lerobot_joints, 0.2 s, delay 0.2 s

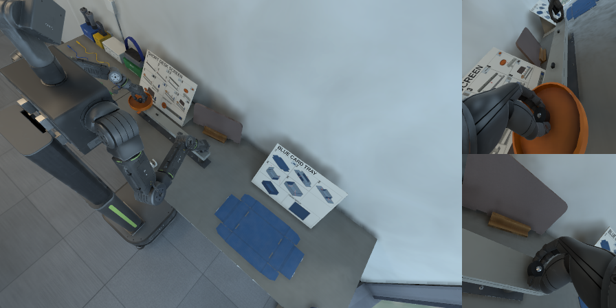R joints -13 22 -15 105 -10 -59 49, 404 -253 135, 0 0 -100, 93 -36 0, 23, tips 13 22 104, 20 57 105, 5 58 105, -8 34 55, -18 33 49. L joints 18 56 -57 93 74 -27 -34, 410 245 139, 0 -1 -100, -62 78 -1, 22, tips 12 -22 104, 20 -56 105, 5 -57 105, -8 -34 54, -18 -33 49. Torso joints 937. Base. Camera -65 -666 1251, 44 21 -87, 62 -78 12
{"right_j1.pos": -13.2, "right_j2.pos": 21.6, "right_j3.pos": -15.0, "right_j4.pos": 104.7, "right_j5.pos": -10.4, "right_j6.pos": -58.7, "right_j7.pos": 48.8, "right_grip.pos": 29, "right_thumb_x.pos": 12.8, "right_thumb_y.pos": 22.1, "right_thumb_z.pos": 104.1, "right_index_x.pos": 20.4, "right_index_y.pos": 57.0, "right_index_z.pos": 105.4, "right_middle_x.pos": 5.4, "right_middle_y.pos": 58.4, "right_middle_z.pos": 105.2, "right_ring_x.pos": -8.0, "right_ring_y.pos": 33.5, "right_ring_z.pos": 54.8, "right_little_x.pos": -17.8, "right_little_y.pos": 32.8, "right_little_z.pos": 49.3, "left_j1.pos": 17.6, "left_j2.pos": 56.5, "left_j3.pos": -57.2, "left_j4.pos": 92.7, "left_j5.pos": 74.1, "left_j6.pos": -27.0, "left_j7.pos": -33.5, "left_grip.pos": 28, "left_thumb_x.pos": 12.3, "left_thumb_y.pos": -21.9, "left_thumb_z.pos": 104.2, "left_index_x.pos": 19.9, "left_index_y.pos": -55.9, "left_index_z.pos": 105.4, "left_middle_x.pos": 4.9, "left_middle_y.pos": -57.5, "left_middle_z.pos": 104.9, "left_ring_x.pos": -8.5, "left_ring_y.pos": -33.6, "left_ring_z.pos": 54.2, "left_little_x.pos": -17.6, "left_little_y.pos": -33.3, "left_little_z.pos": 48.5, "t1.pos": 937.4, "forward.pos": 0.0, "left.pos": 0.0, "turn_left.pos": 0.0}

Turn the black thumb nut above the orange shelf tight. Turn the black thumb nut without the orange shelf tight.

{"right_j1.pos": -8.4, "right_j2.pos": 2.7, "right_j3.pos": -8.5, "right_j4.pos": 98.9, "right_j5.pos": -33.5, "right_j6.pos": -77.2, "right_j7.pos": 72.3, "right_grip.pos": 4, "right_thumb_x.pos": 16.8, "right_thumb_y.pos": 57.4, "right_thumb_z.pos": 86.9, "right_index_x.pos": 17.6, "right_index_y.pos": 34.8, "right_index_z.pos": 97.3, "right_middle_x.pos": 4.4, "right_middle_y.pos": 39.4, "right_middle_z.pos": 96.2, "right_ring_x.pos": -7.9, "right_ring_y.pos": 33.4, "right_ring_z.pos": 50.8, "right_little_x.pos": -16.9, "right_little_y.pos": 32.8, "right_little_z.pos": 46.2, "left_j1.pos": 27.3, "left_j2.pos": 50.1, "left_j3.pos": -59.0, "left_j4.pos": 78.7, "left_j5.pos": 99.3, "left_j6.pos": -53.4, "left_j7.pos": -87.5, "left_grip.pos": 6, "left_thumb_x.pos": 14.9, "left_thumb_y.pos": -49.5, "left_thumb_z.pos": 94.2, "left_index_x.pos": 17.9, "left_index_y.pos": -40.2, "left_index_z.pos": 100.3, "left_middle_x.pos": 4.9, "left_middle_y.pos": -43.5, "left_middle_z.pos": 99.9, "left_ring_x.pos": -8.4, "left_ring_y.pos": -33.6, "left_ring_z.pos": 50.7, "left_little_x.pos": -17.6, "left_little_y.pos": -33.3, "left_little_z.pos": 46.5, "t1.pos": 937.6, "forward.pos": -0.1, "left.pos": -0.2, "turn_left.pos": 0.0}
